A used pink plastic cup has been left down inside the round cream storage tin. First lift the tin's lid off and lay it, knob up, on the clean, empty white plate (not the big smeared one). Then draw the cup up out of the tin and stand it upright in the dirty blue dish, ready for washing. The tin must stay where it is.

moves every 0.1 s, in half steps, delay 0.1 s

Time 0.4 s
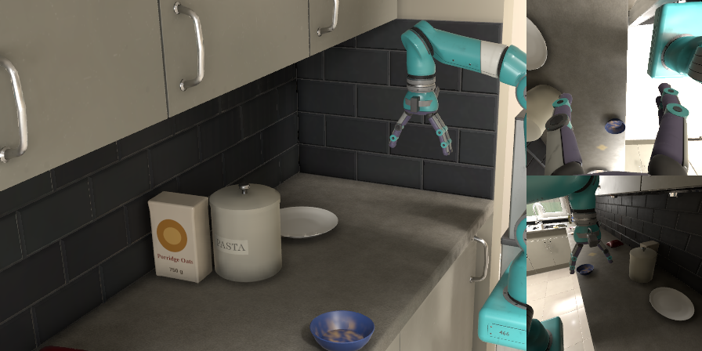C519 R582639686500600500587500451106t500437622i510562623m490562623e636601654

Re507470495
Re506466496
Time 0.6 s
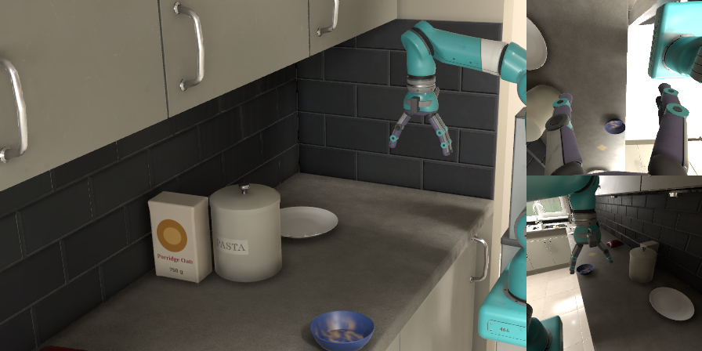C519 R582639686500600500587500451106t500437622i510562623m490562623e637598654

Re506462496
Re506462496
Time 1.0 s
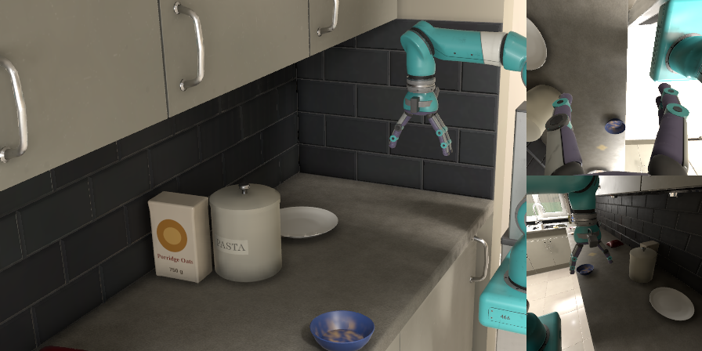C519 R582639686500600500587500451106t500437622i510562623m490562623e638591653

Re503480499
hold
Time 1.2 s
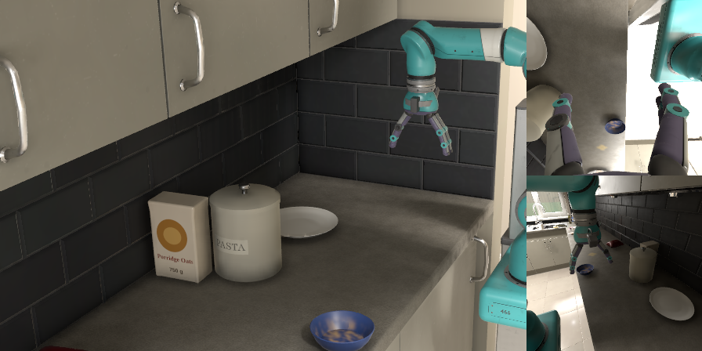C519 R582639686500600500587500451106t500437622i510562623m490562623e638588653

hold
hold
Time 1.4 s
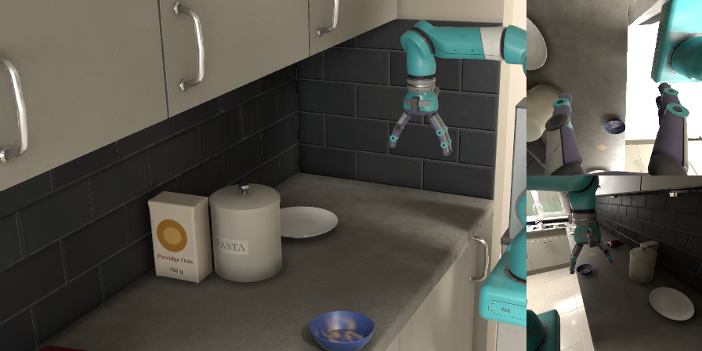C519 R582639686500600500587500451106t500437622i510562623m490562623e638588653

hold
R494500499502490501500t500502500i500498500m500498500
R485502499501478503500t500511500i500489500m500489500
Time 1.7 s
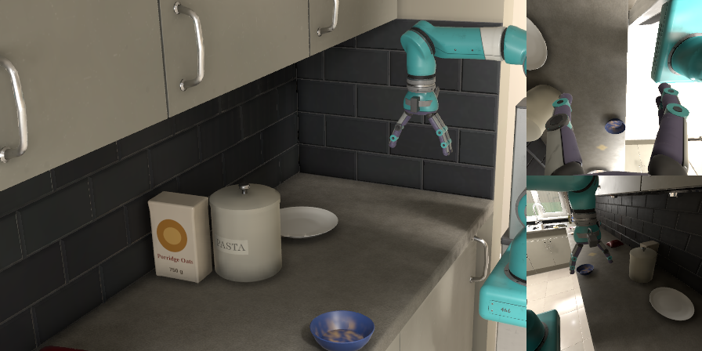C519 R581639686500600501590501455106t500438623i510561624m490561624e638588653

R471504499502456505500t500512500i500488500m500488500
R460506500505436509500t500510499i500490499m500490499
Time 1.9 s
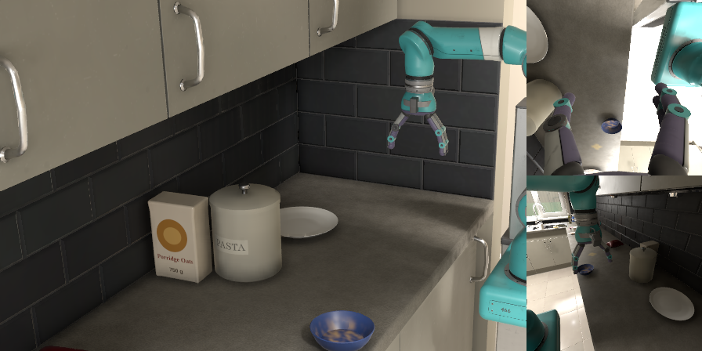C519 R578639686497600501596503472090t500447623i510551624m490551624e637588654

R448508501508416511500t500508499i500490499m500490499
R442508500510406512500t500506500i500489500m500489500
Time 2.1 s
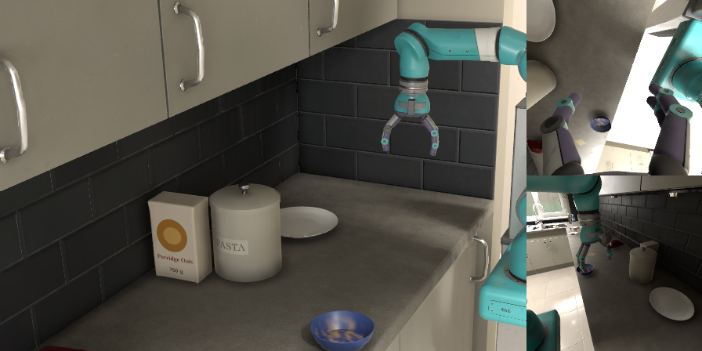C519 R572640686493600503600507503079t500452622i510546623m490546623e635588655

R440508500513402511500t500506500i500488500m500488500
R440510500514402512500t500506500i500488500m500488500
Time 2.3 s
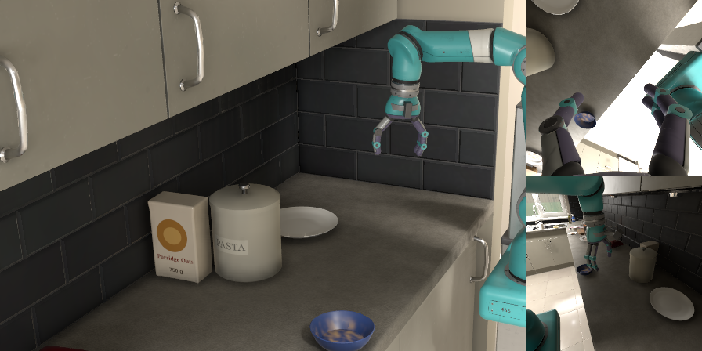C519 R566641686488599504592509538069t500455622i510539623m490539623e632589656

R437510501517402511500t500507500i500495500m500495500
R437508501520402510500t500508500i500495500m500495500
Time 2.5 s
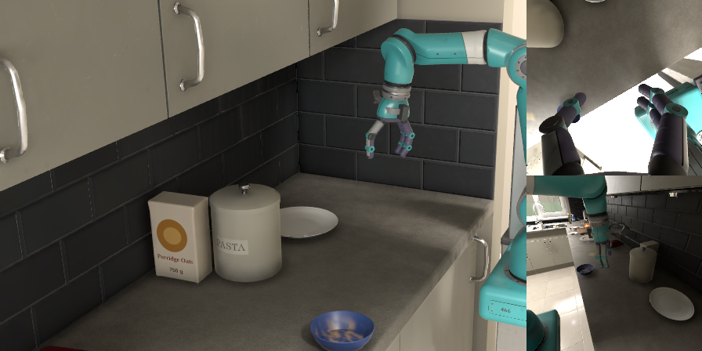C519 R561642686485599505579509561062t500458622i510535623m490535623e629589657

R439508501522404509500t500508500
R440510500524404510500t500499500i500497500m500497500
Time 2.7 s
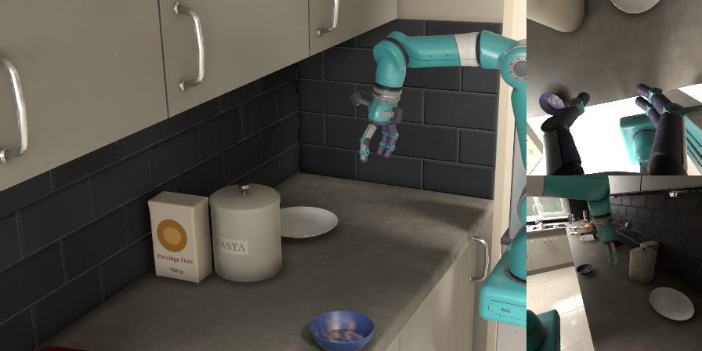C519 R552643686479598507546504589055t500464622i510533623m490533623e626590658

R440510500527404509500t500508499i500490499m500490499
R440510500528404507500t500501500i500499500m500499500
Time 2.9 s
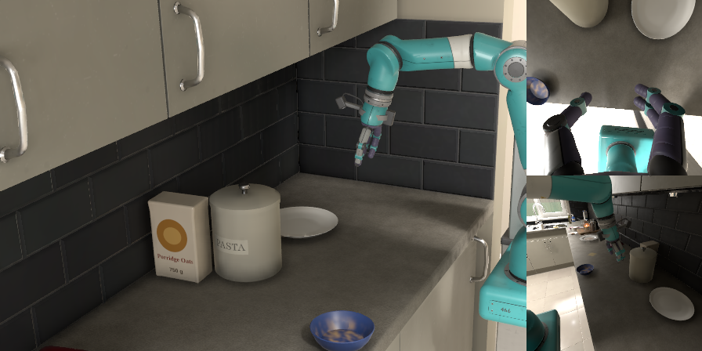C519 R546644686474596508512495599048t500466622i510528623m490528623e623590658

R439508501530406506500t500511499i500494499m500494499
R439508501532406507500t500501500i500504500m500504500
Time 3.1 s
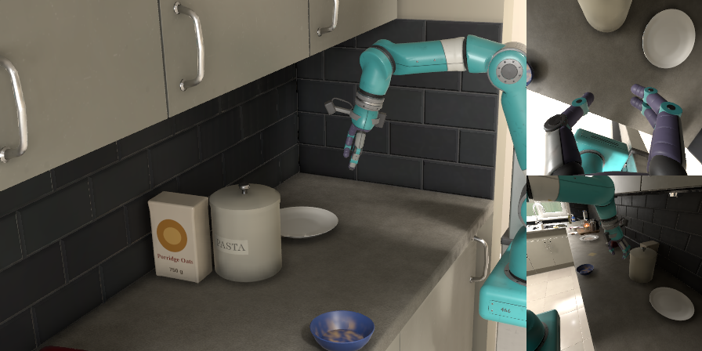C519 R540645686469595509479485597044t500469622i510527623m490527623e620591659

R439510501537406507500
R440510500538408505500
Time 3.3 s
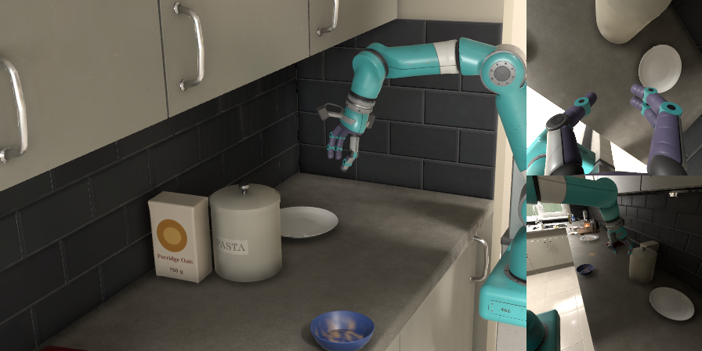C519 R535646686465593509456475586047t500469622i510530623m490530623e617592660

R438510499540408504500
R437510501542408505500
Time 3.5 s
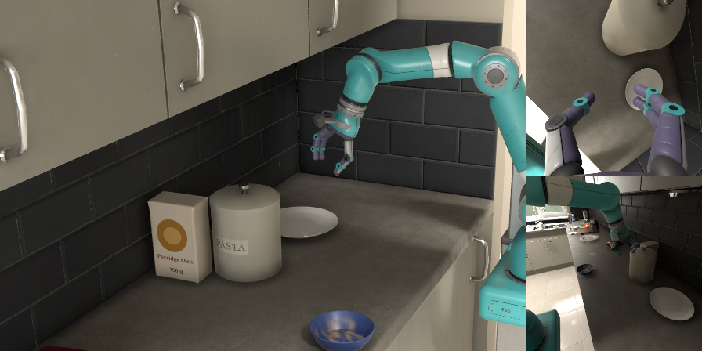C519 R528647686461592510432464563049t500468622i510531623m490531623e613594661

R439508501545410504500
R439508501547412503500
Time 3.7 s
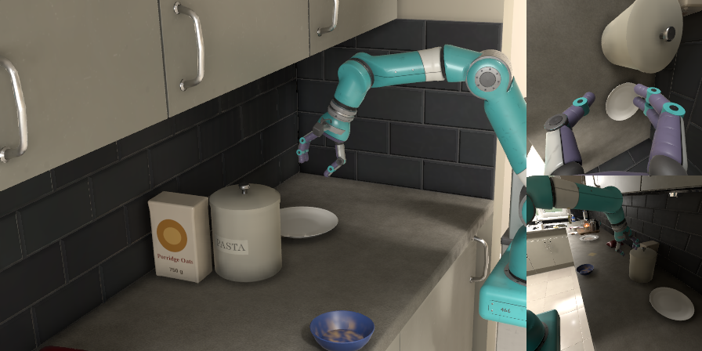C519 R522648687456589511416455532050t500468622i510532623m490532623e610596661

R438510499550414502500
R438510499552414503500
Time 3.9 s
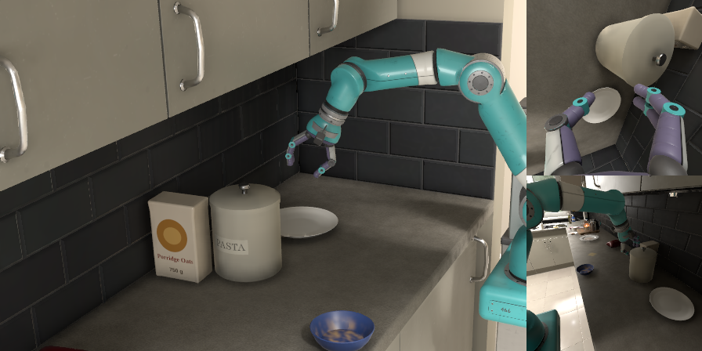C519 R514649686451586513413452488050t500468622i510532623m490532623e606598662

R439510501555416502500
R439510501555416500500
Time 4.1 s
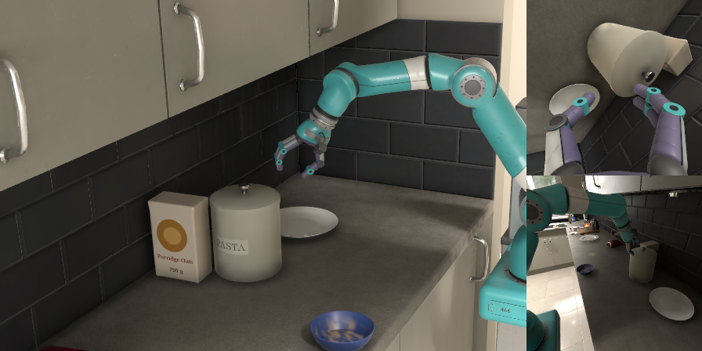C519 R509650687447584514419456462050t500468622i510532623m490532623e602600662

R438510499558418500500
R440510500558420500500
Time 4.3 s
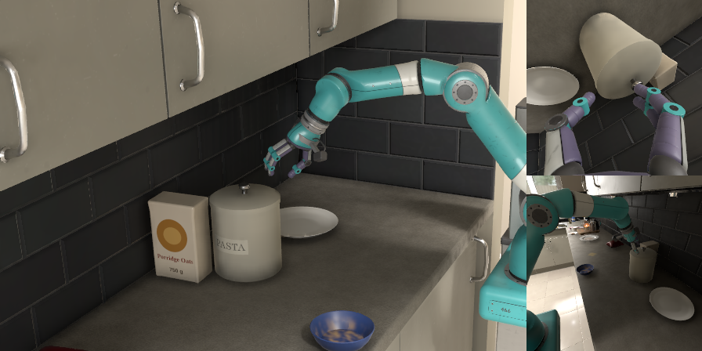C519 R501651686443581515440471426050t500468622i510532623m490532623e598603662

R446508500555428500500
R453508501548440501500
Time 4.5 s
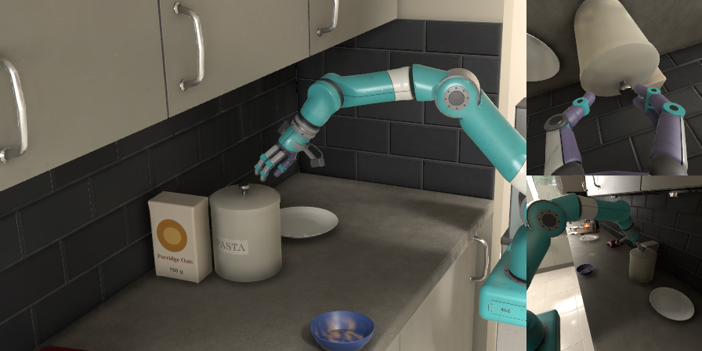C519 R496652687440579515456483412050t500468622i510532623m490532623e594605663

R466506501535456502500
R478502500522472500500
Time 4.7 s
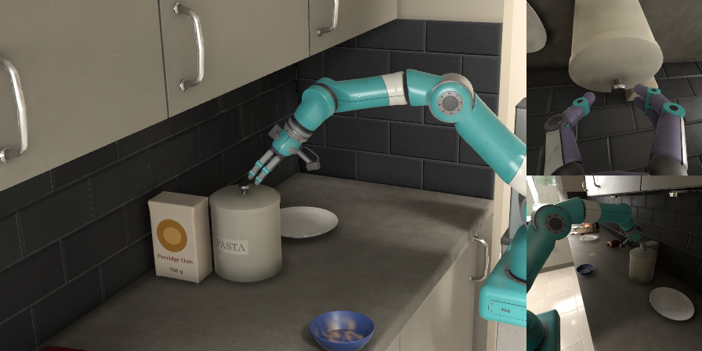C519 R492652687437576515472495404050t500468622i510532623m490532623e592607663

R491500500511486501500
hold
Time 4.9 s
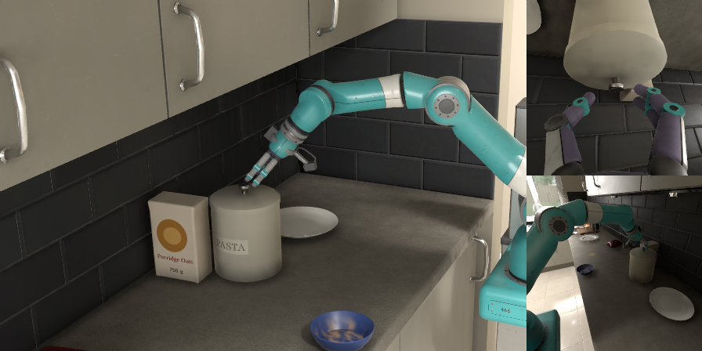C519 R491652687436576515477500403050t500468622i510532623m490532623e591608663

R500500500
hold
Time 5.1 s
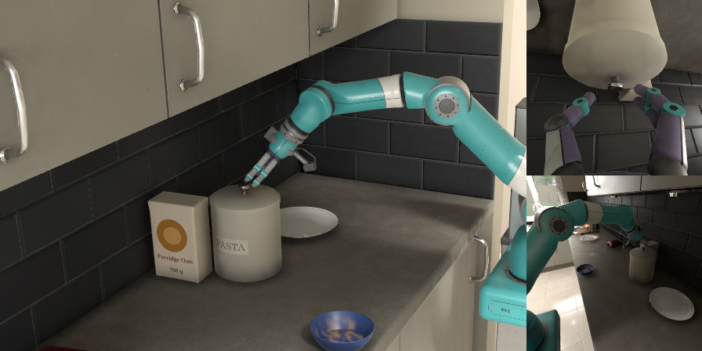C519 R491652687436575515478500403050t500468622i510532623m490532623e591608663

Rt500504500i500496500m500496500
R496504500t500505500i500495500m500495500
R491508500499500497500t500505500
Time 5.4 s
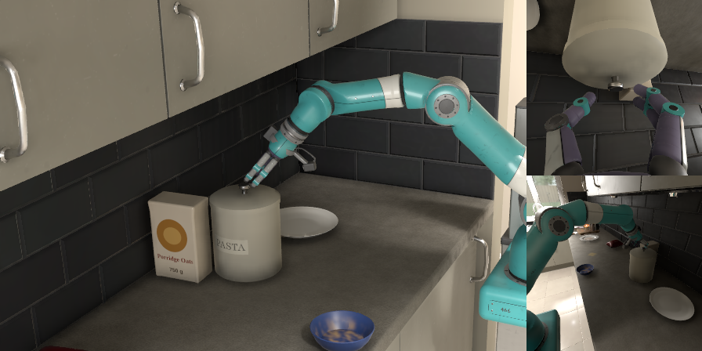C519 R491652687436575515477500403044t500470622i510529623m490529623e591608663

R483514503498500495500i500498500m500498500
R476518504499500493500t500510498i500493499m500493499
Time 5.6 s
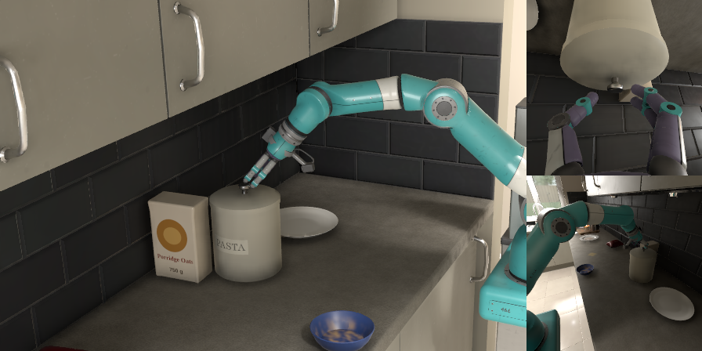C519 R489654687437577514478500403040t500472622i510527623m490527623e589611664

R476522504499500493500t500503500i500498500m500498500
R481522502t500508498i500494499m500494499
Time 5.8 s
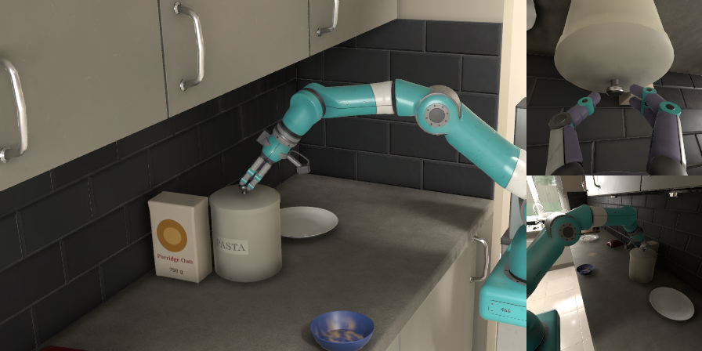C519 R487656687440579514478500403032t500477621i510524622m490524622e585615665

R488516501t500496501i500502501m500502501
R495508502i500502501m500502501
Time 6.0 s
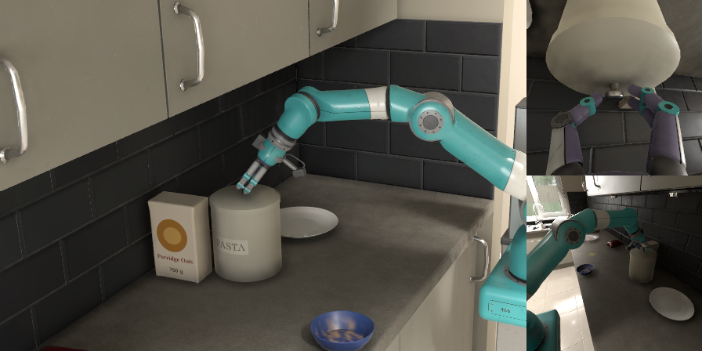C519 R485658687440579514478500403030t500479621i510523622m490523622e583617665

hold
hold
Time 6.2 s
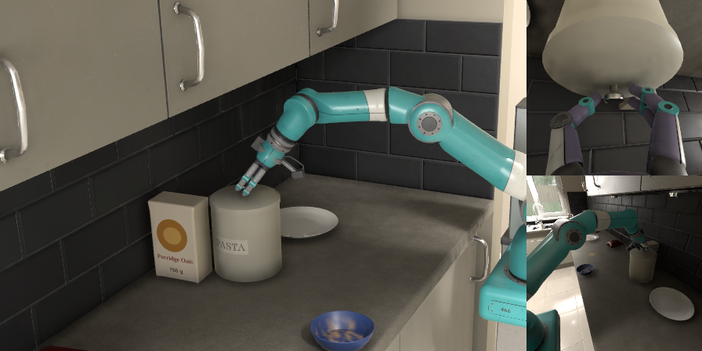C519 R485659688440579514478500403036t500474622i510525623m490525623e583617665

hold
Rt500504500i500495500m500495500
R498500499t500505500
Rt500505500i500495500m500495500
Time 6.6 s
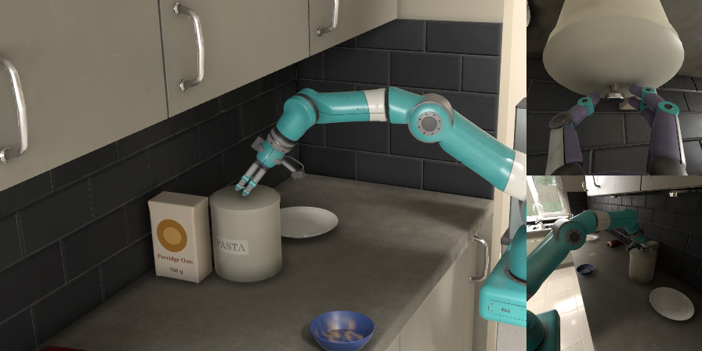C519 R485658688440579514478500403033t500476622i510523623m490523623e583617665

Rt500505500i500495500m500495500
Rt500505500i500495500m500495500
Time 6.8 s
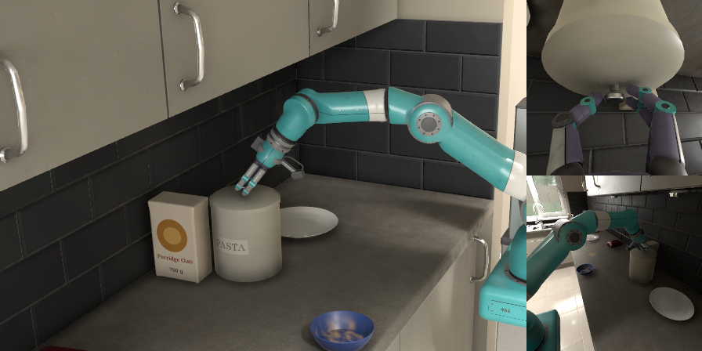C519 R485659688440579514478500403027t500479622i510521623m490521623e583618665

Rt500505500i500495500m500495500
Rt500499500i500494500m500494500
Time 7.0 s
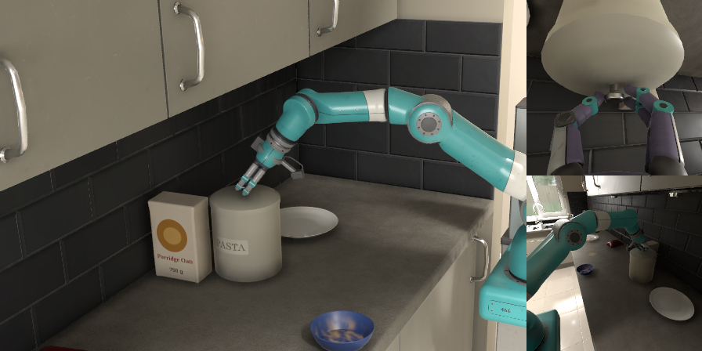C519 R485658688440579514478500403022t500481622i510518623m490518623e583618665

Rt500499500i500494500m500494500
Ri500494500m500499500
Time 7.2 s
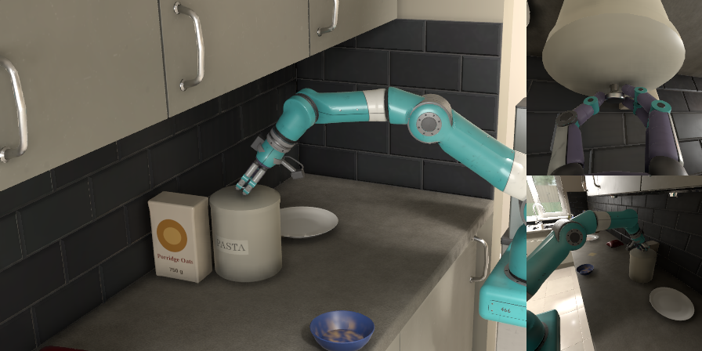C519 R485658687440579514478500403020t500480623i510514623m490515624e583618665

Ri500494500
Ri500496499
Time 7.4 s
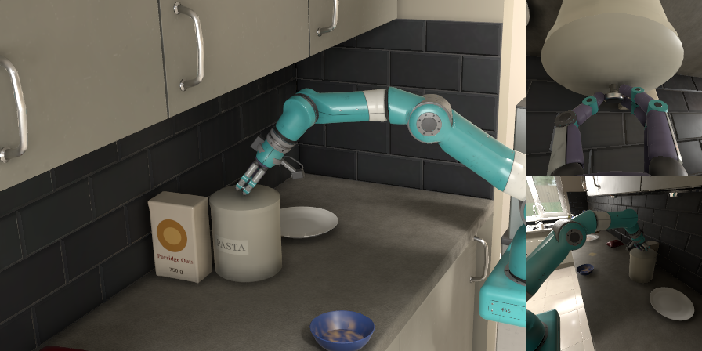C519 R485658687440579514478500403019t500480623i510512624m490515624e583618665

Rt500508498i500495498m500493498
Rt500514495i500490496m500488496
Ri500491496
Rt500513495i500490496
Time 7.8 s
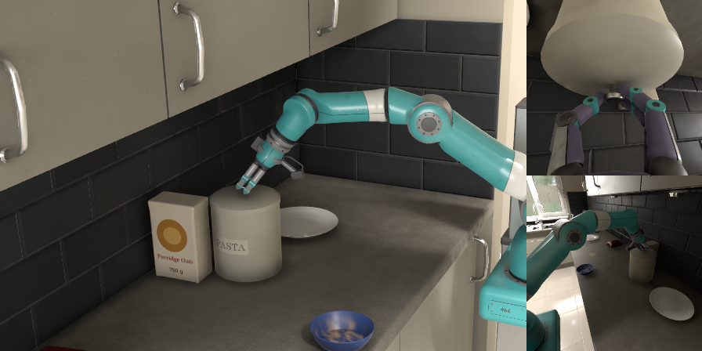C519 R485658687440579514478500403015t500482622i510511623m490513623e583618665

R502496501
R502492501
R504484500
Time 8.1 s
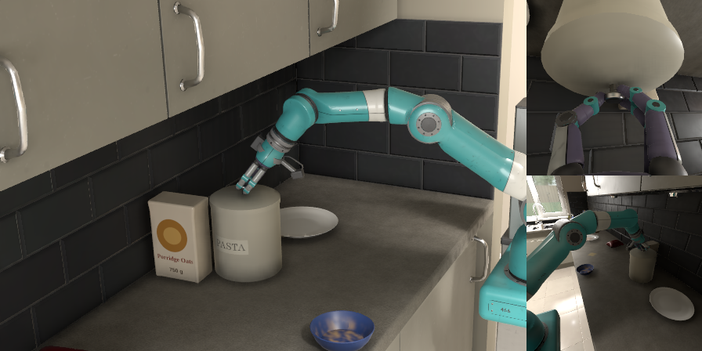C519 R485658688440579514478500403015t500482622i510511623m490513623e583618665

R511476501
R523474502
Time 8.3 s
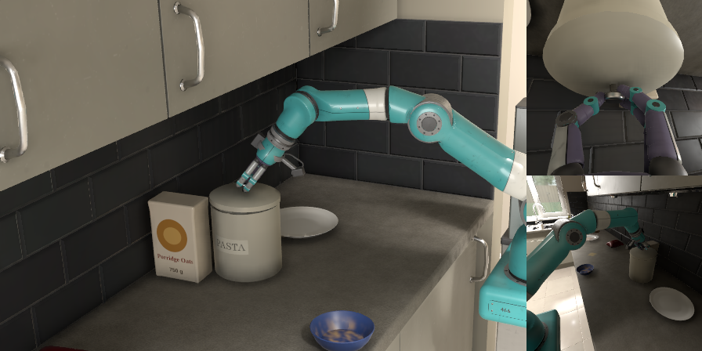C519 R486656688440579514478500403015t500482622i510511623m490513623e584617665

R539474510500502500500
R557476525501504498500t500514495i500489495m500489496
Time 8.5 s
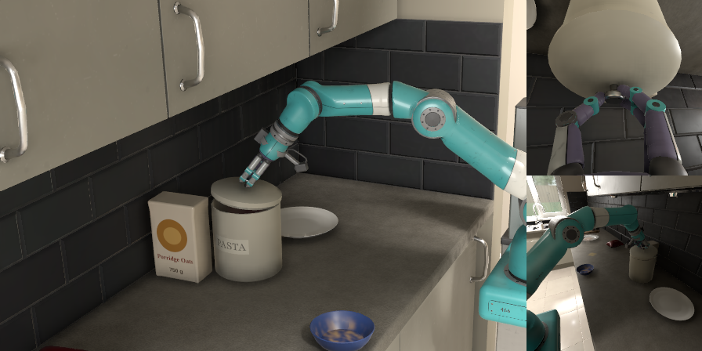C519 R491653689440578514477500403015t500482622i510511623m490512623e587612665

R569480541501508498500t500516494i500487494m500488496
R575486561501510498500t500517493i500486494m500488496
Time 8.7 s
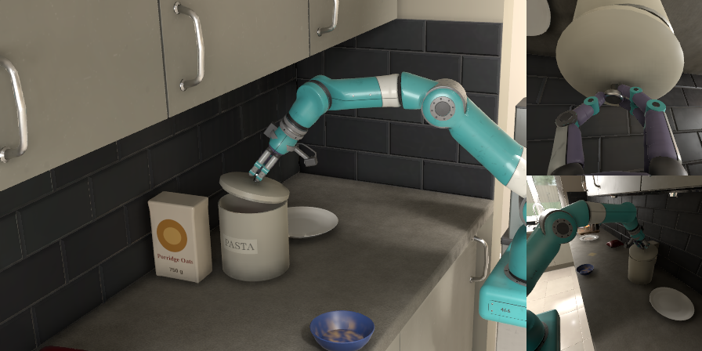C519 R496651693440579516475500403014t500482622i510510623m490512623e593607665

R576488573498514499500
R572494580498516499500
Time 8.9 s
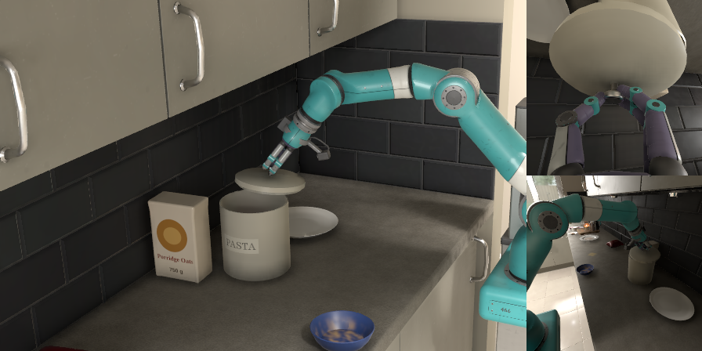C519 R506650702441579519469499405014t500482622i510510623m490511623e599603667

R567500582501516498500
R553518579501518498500
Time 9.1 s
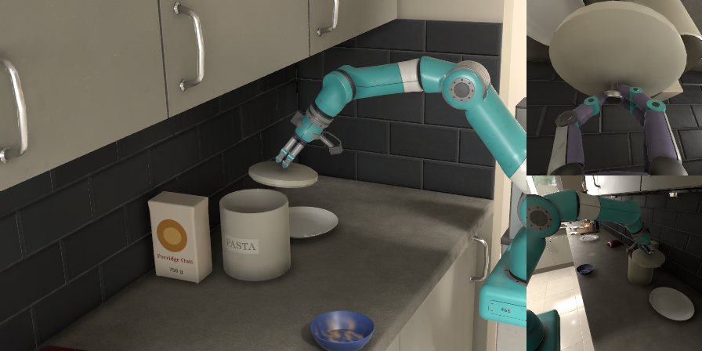C519 R512650711443579522464500407014t500482622i510510623m490511623e603601669

R536540576501518498500
R516562572500518500500
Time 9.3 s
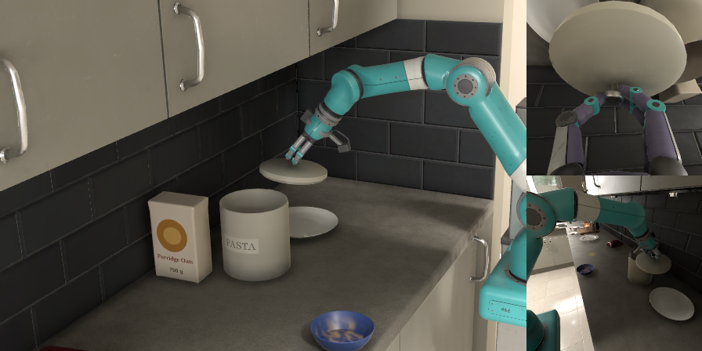C519 R516655719444579526458500409014t500482622i510510623m490511623e604601672

R500578569500520500500
R493588568500520500500
